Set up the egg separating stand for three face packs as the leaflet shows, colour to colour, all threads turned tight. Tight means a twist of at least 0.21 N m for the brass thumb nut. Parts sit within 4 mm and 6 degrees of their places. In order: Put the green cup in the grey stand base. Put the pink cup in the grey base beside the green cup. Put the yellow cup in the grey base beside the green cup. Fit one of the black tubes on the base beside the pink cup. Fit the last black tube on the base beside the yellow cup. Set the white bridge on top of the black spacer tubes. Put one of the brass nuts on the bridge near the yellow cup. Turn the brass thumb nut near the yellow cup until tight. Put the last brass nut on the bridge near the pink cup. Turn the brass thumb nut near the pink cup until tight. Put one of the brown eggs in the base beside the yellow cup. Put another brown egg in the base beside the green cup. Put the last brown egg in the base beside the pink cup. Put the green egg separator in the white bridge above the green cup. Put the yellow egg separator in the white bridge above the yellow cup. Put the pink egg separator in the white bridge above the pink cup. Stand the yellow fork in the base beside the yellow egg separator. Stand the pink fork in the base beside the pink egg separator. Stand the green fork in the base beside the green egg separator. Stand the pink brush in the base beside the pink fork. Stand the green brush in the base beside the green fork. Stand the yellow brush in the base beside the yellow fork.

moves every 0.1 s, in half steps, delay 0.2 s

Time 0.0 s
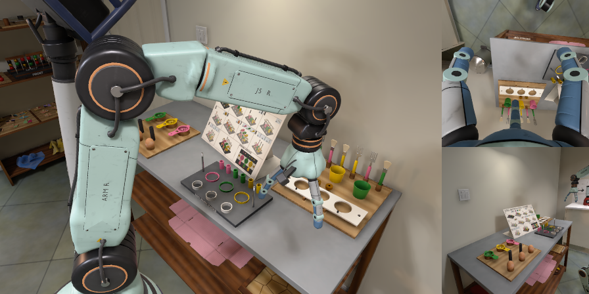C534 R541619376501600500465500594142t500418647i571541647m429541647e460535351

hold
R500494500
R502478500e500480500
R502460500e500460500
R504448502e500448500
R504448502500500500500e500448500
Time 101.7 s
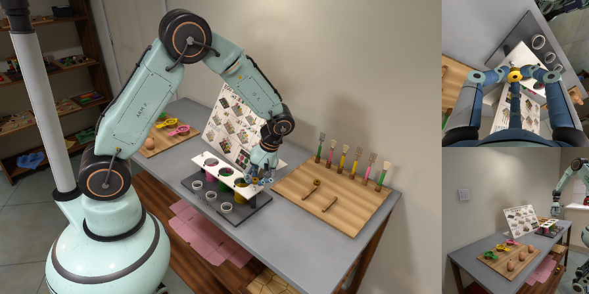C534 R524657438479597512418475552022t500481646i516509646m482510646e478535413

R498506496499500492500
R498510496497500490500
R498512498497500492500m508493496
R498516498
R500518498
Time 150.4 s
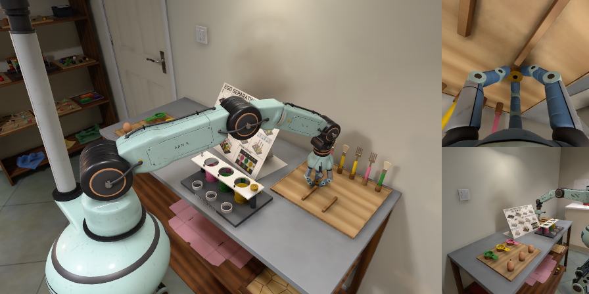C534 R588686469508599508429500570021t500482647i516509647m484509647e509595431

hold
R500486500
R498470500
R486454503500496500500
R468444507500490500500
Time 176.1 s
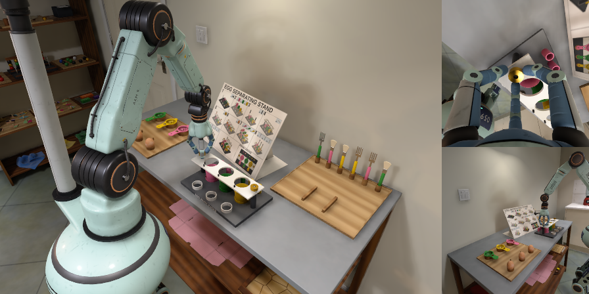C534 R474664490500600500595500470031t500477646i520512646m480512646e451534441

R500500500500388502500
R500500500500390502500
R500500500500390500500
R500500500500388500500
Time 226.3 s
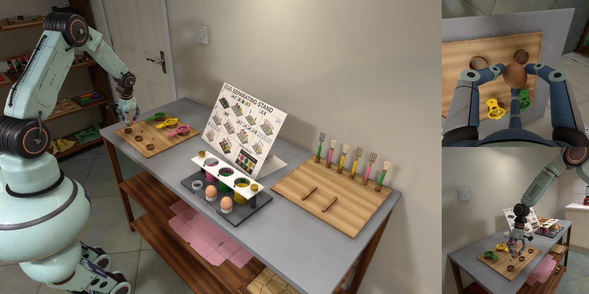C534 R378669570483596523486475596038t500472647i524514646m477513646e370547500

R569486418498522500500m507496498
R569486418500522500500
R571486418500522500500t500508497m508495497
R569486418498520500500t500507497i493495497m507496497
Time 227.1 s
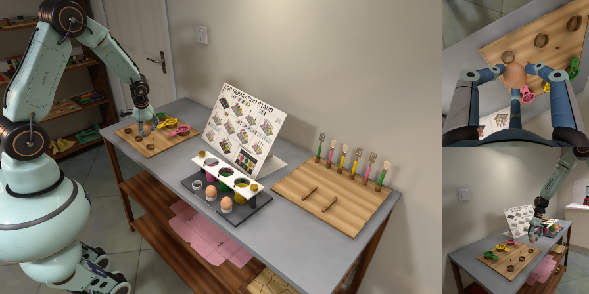C534 R409663535490596527518475595038t500472646i524514646m477514646e381535478

R569486418498522500500t500506498i493495497m506496498
R569486418500522500500t500507498i492494497m507496497
R571486418500522498500
R571488418498522500500i493495497m506496498
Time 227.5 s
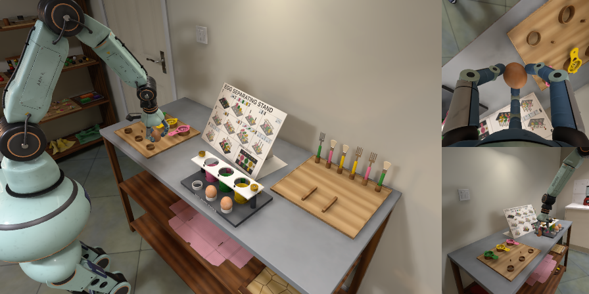C534 R425660517495596528533476591039t500472647i524514646m477513646e385532468

R570486420498522500500t500506498i494496497m505497498
R572486420498522500500t500507498i493495497m506496498
R570486420498522498500t500508498i492495497m507496498
R570488420498522498500i492494497m507495497
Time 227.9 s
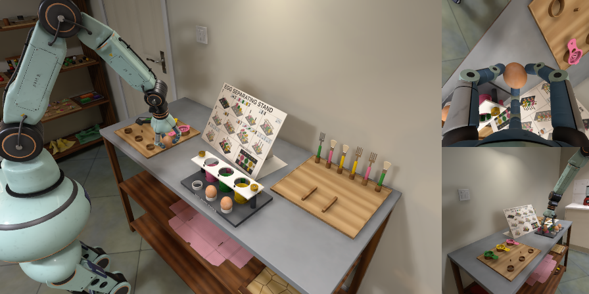C534 R440657499499596528548476584039t500472647i524513646m477513646e389531460

R570488420500522500500
R562492429500520500500
R555498437498518500500
R544514448498514500500
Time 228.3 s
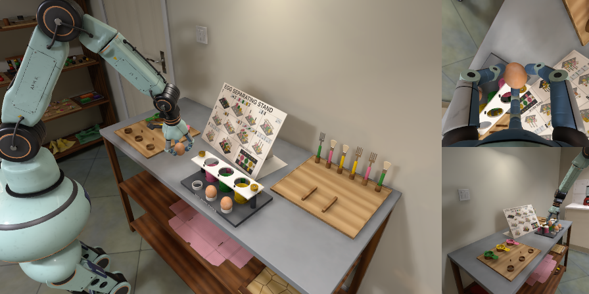C534 R456654482504596528561476575038t500472647i524513646m477513646e394531452

R539528457500512498500
R535540461500510498500t500506498i495496498m505497498
R529548465500510500500
R522558474500508500500
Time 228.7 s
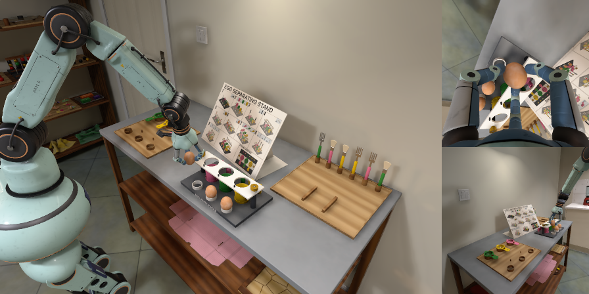C534 R466658471507596527568476569038t500472647i524513646m477513646e401535448

R515562483
R507552491498502498500i493495498
R503534494t500507498m506496498
R502516496
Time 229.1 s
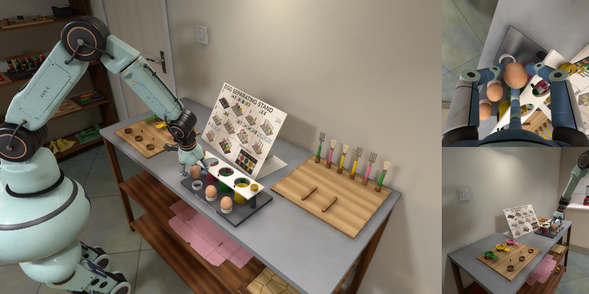C534 R470671466507596527571476566039t500472647i524514646m477514646e410542446

Rt500506498i494496498m504497499
hold
R500500502
Rm505497498
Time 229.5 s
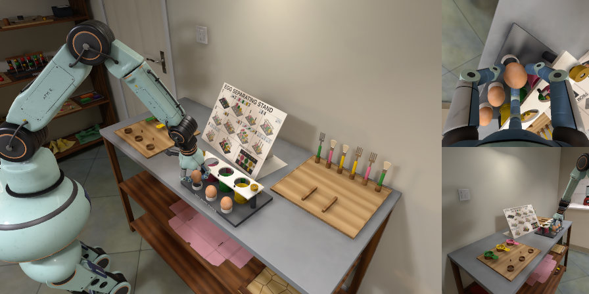C534 R470674465508596526572476566039t500472647i524514647m476514646e412545446

hold
R500504500
R500514502498500500500
R500520502496500500500
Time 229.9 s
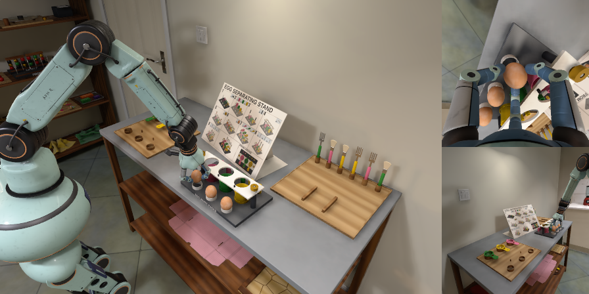C534 R471674466508596526572476566039t500472647i523514647m476514646e412545446

R500522502
R500520500
R500518498
R500512500
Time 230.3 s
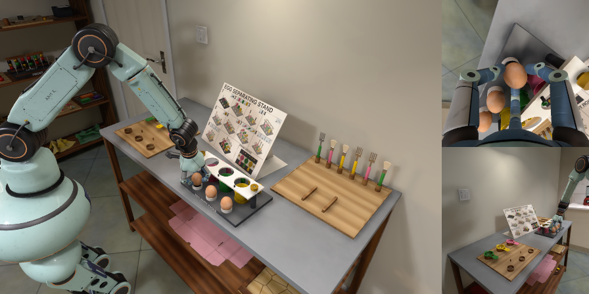C534 R470678466508597524572477566039t500472647i524514647m476514646e414547447

hold
hold
R500502500t500505498i496496498
Rt500502500i498499500m502499500
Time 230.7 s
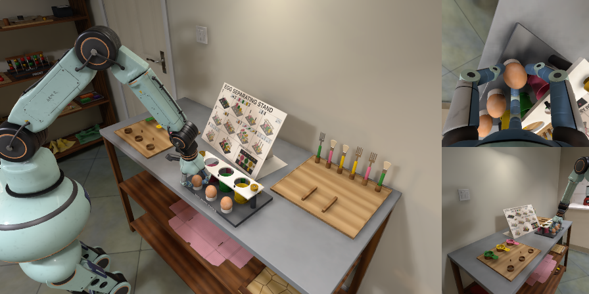C534 R470680466508597524572477566039t500472647i523514646m476514646e416549447

Rt500499500i501501500m499501500
Rt500497500i503502500m497502500
Rt500495500i505502500m495503500
Rt500494500i505502500m495503500
Rt500497500m497502500
hold
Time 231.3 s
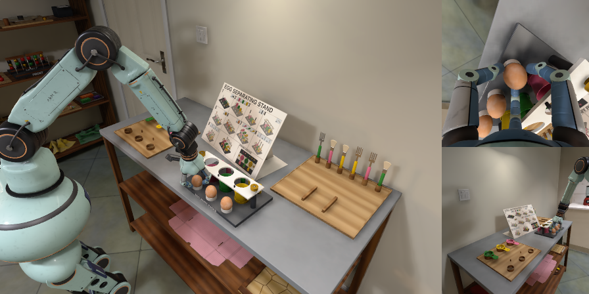C534 R470681466508597524572477566045t500469647i526516647m473515646e416549447

hold
hold
R500488500
R500474500
R500458500
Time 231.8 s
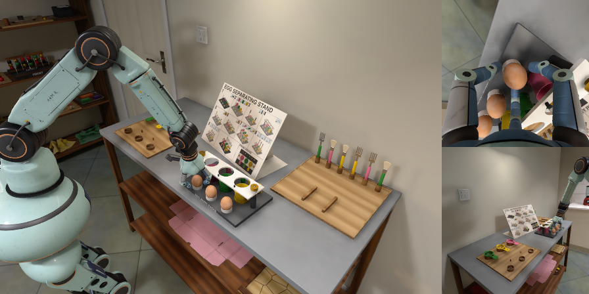C534 R470681466508597524572477566052t500466647i529517647m471517647e416549447

R498448500t500501500i499500500
R488454503t500505499i495497499m505497499
R477468508498500500500t500502500i498499500m502499500
R460480525t500504499i496497499m504497499
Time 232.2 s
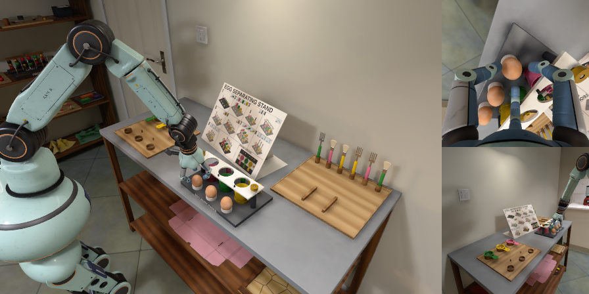C534 R470672466508597524572477566052t500466647i529517647m471517647e411544447

R444484547496500502500t500499500i501500500m500500501
R435490566496500502500
R432496576496500502500t500499500
R434500582496500502500
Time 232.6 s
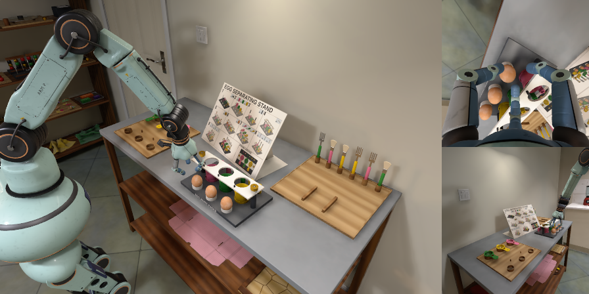C534 R462667471508597523572479566044t500470646i526515646m474515646e404538450

R437500583494500502500
R439500585
R441500585496500502500
R443502587496500502500
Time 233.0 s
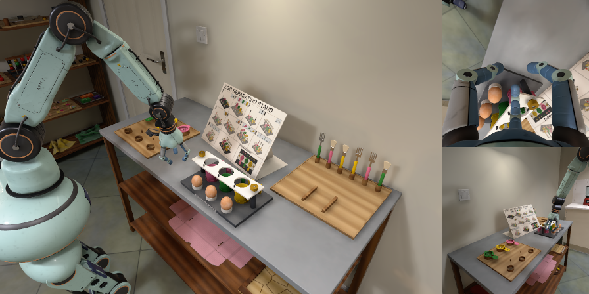C534 R448666488507598519572482567047t500469646i527515646m473516647e396535459

R443502589496498502500
R445502589496500502500
R447502589496500502500
R447502589496500502500
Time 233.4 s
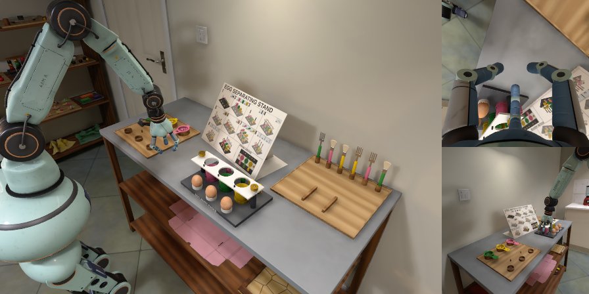C534 R435667507506599516572485568047t500469646i527515646m473516647e390534468

R447502589496500502500
R447504593496500502500
R449506592496500502500
R451506592498500502500
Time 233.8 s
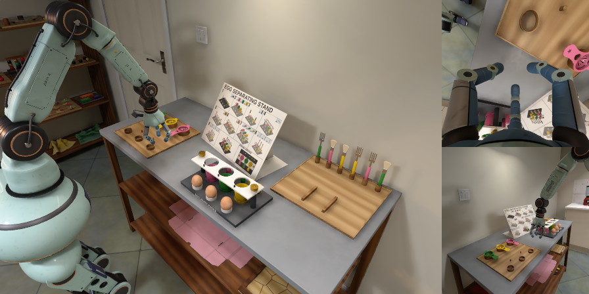C534 R423667526505599512572488568047t500469646i527515646m473516647e385537478

R451506592498500502500
R452508594496500502500
R454508594496500502500
R458510596496498502500
